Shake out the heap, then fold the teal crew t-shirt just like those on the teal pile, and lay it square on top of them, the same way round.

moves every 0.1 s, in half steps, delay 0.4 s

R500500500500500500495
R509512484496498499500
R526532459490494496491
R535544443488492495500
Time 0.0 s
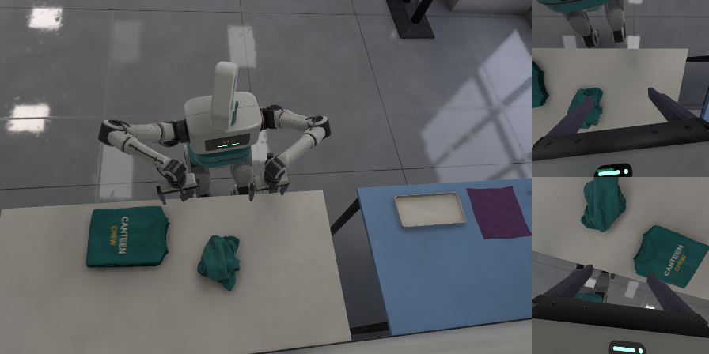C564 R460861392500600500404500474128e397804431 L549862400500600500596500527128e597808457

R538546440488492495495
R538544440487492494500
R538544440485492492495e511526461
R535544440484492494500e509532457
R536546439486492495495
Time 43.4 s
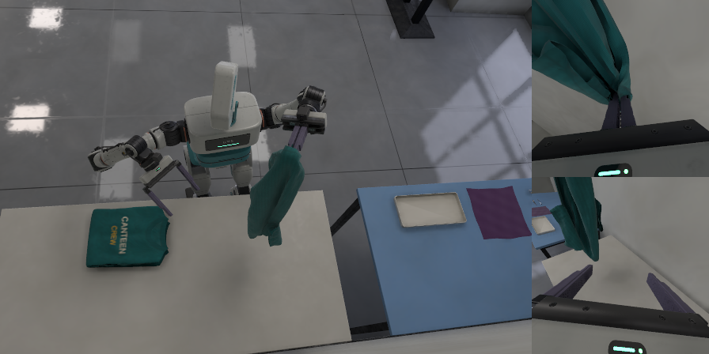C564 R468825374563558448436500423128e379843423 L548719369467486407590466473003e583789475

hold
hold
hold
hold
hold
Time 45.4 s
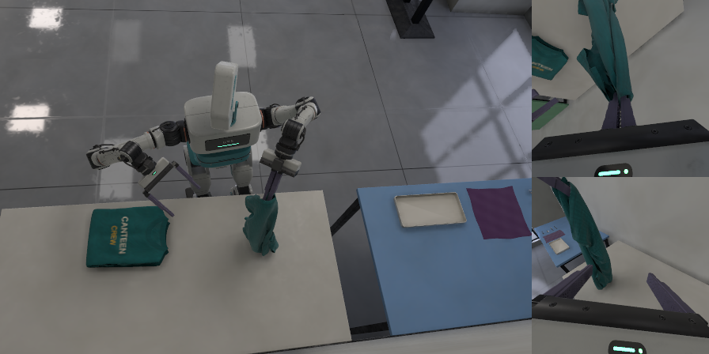C564 R469826375573552457437529428128e375846427 L540793365476569432589487455003e581792467

R503504500515504484500 L503292503432500525500e482492502
R504504504515502484500 L501458501483500507500e503500505
R504500504516502482500 L498636496540498485500e526508507
R506500503518504483500 L500720492567498474500e524510494
R504502501516504485500 L500736497574500472500e504512474
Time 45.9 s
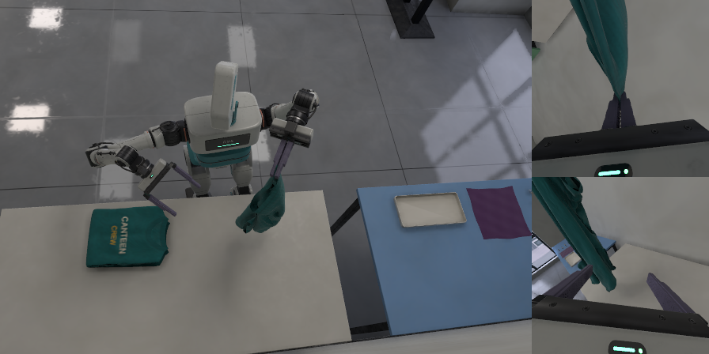C564 R470826376580546461440548436128e372849431 L541733367466507406592483465003e579788473

R503502503515502484500 L499736504578502473500e486514455
R503502503515502484500 L499698507568500475500e478514450
R503502503515504484500 L499532501514500494500e489502488
R504500504515502484500 L499356499456500517500e504488531
R503498508515502484500 L502270507429500528500e508484545
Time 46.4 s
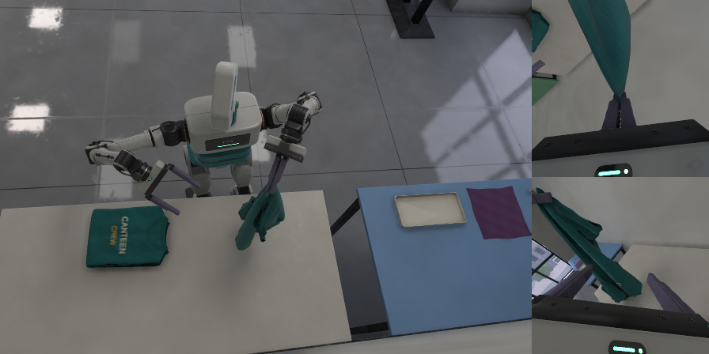C564 R472827377585539465448566446128e370851435 L540785366473561425589486457003e583791470

R503498505515504484500 L504258504424500528500e503486532
R503502500515504484500 L503260500422500527500e491490516
R503502500516502482500 L501292501432500525500e482494502
R501500501516502482500 L500458503483500507500e503500505
R503502503515502484500 L498636496540500485500e526506507
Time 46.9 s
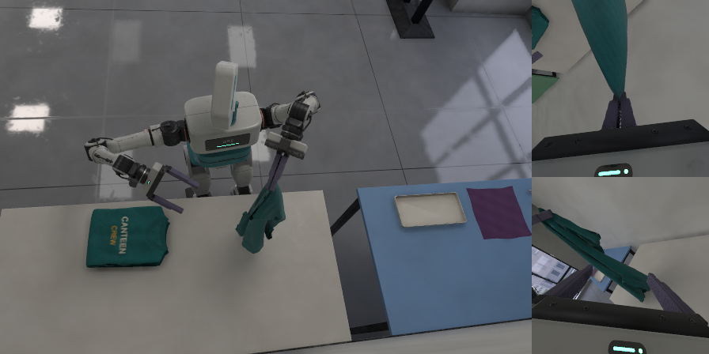C564 R473827378590530468458581459128e368853440 L541756366468533411591484462003e581789473

R504502501515504484500 L501722493568500475500e524510494
R503500500515504484500 L500736497575500473500e504512474
R501502501515502484500 L496734502576500472500e486514455
R501502501515502484500 L496698504568500475500e476514449
R501500501515504484500 L500534503515500495500e491502486
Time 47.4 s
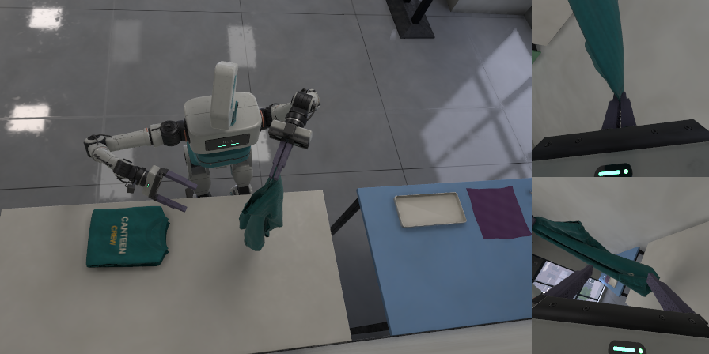C564 R474827379593519469472592473128e366854445 L541759366468534412591484461003e583789474

R503500503515504484500 L500356500456500517500e507488531
R503498508515502484500 L502270507428500526500e508484545
R502500504515502484500 L502260504424500528500e502486534
R501502499515502484500 L501262499424500528500e491490516
R501502499513502485500 L503276503428500526500e477492498
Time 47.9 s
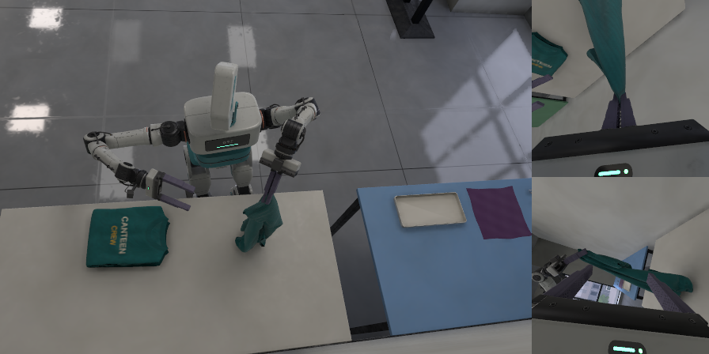C564 R474828378594509468486598487128e365855450 L540782365473559424589486457003e582791469

R501502501510502492500 L505358507453500517500e483496495
L503446503481500507500
R500500500500500500500
hold
hold
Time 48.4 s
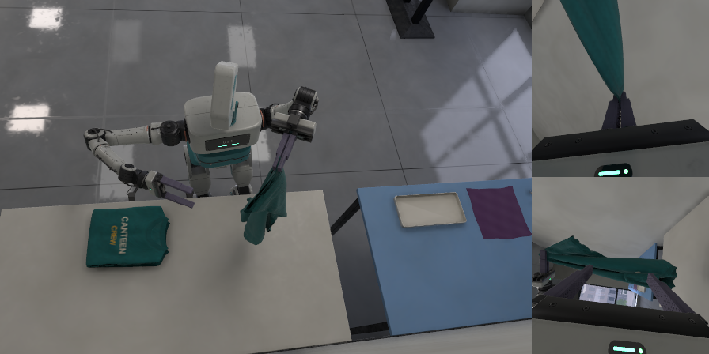C564 R475828379594501466499600500128e364855453 L541726367466499406593483467003e577788472

L499500501
hold
hold
hold
hold
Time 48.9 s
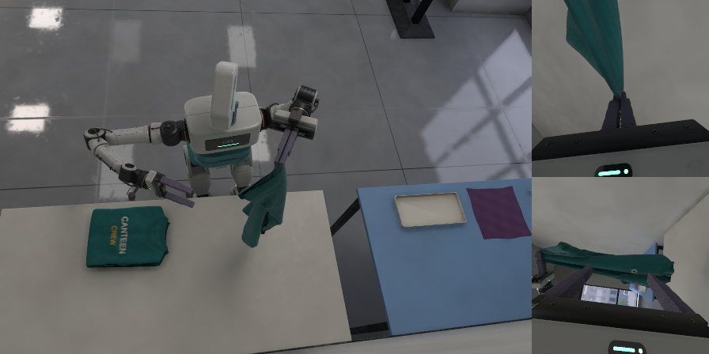C564 R475828379594500466499600500128e364855453 L541725367466497406593483467003e578788472

hold
hold
hold
hold
hold
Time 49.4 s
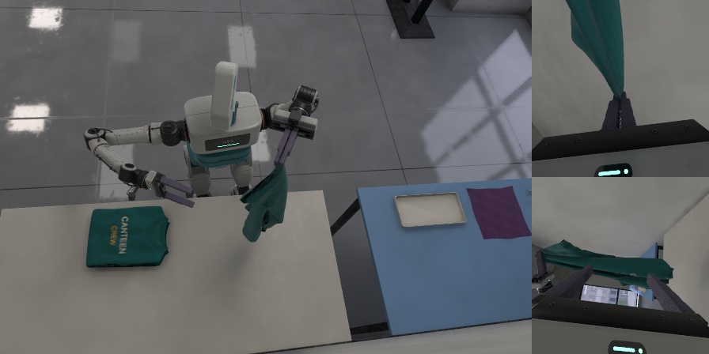C564 R475828379594501466499600500128e364855453 L541725367466497406593483467003e578788473

hold
hold
hold
hold
hold
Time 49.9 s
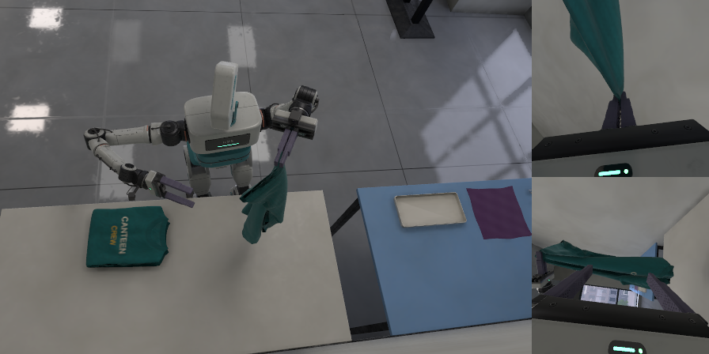C564 R475828379594501466499600500128e364855453 L541725367466497406593483467003e578788472

hold
hold
hold
hold
hold
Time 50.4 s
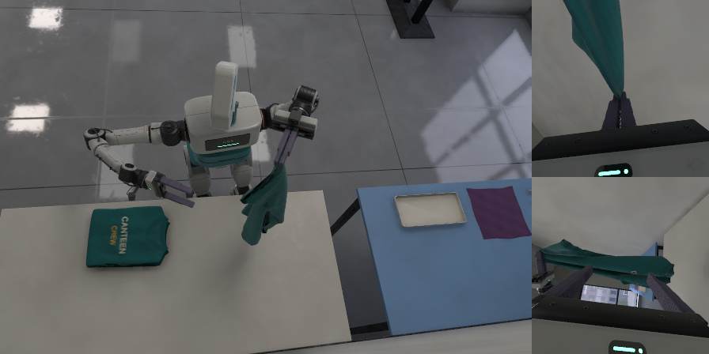C564 R475828379594501466499600500128e364855453 L541725367466497406593483467003e578788472

hold
hold
hold
hold
hold
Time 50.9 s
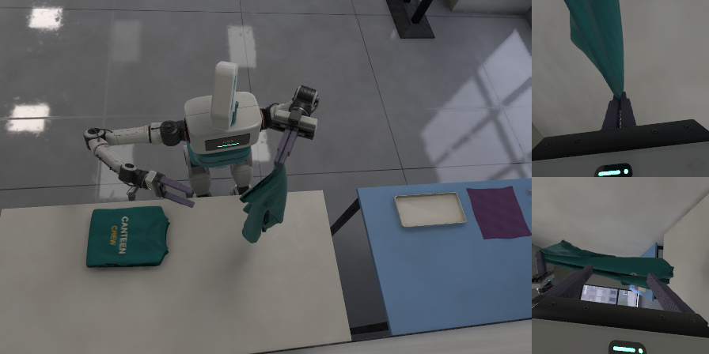C564 R475828379594501466499600500128e364855453 L541725367466497406593483467003e578788472

hold
hold
hold
hold
hold
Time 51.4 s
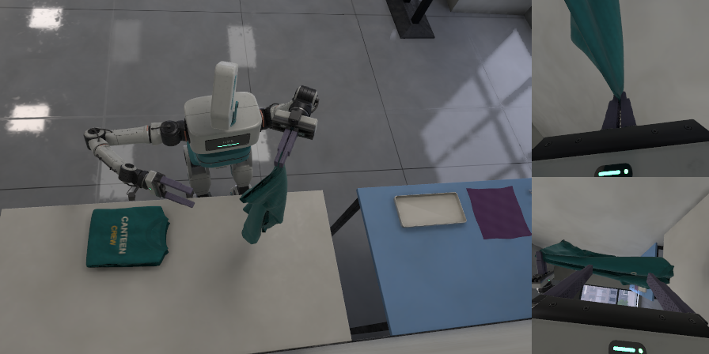C564 R475828379594501466499600500128e364855453 L541725367466497406593483467003e578788472

hold
hold
R511518497488500505500
R521534495475500510495
R525542493472502513500
R525542493472502513492
